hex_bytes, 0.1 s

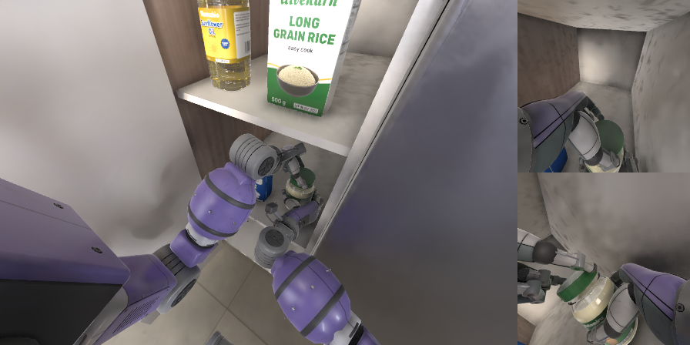R 127 453 360, -2 31 95, 100 0 2, 74, tips 15 2 125, 20 91 125, 4 91 125, -13 91 121. L 124 372 361, 60 80 -3, -6 0 -100, 45, tips 16 -5 124, 15 -85 126, 6 -45 63, -10 -43 56. Camera 508, 0 71 70, 100 0 0

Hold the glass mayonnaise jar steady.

80080080080080080061680080080080080080080080080080080080080A7F980879A800889AFD8017E780080080D800800800800800800800
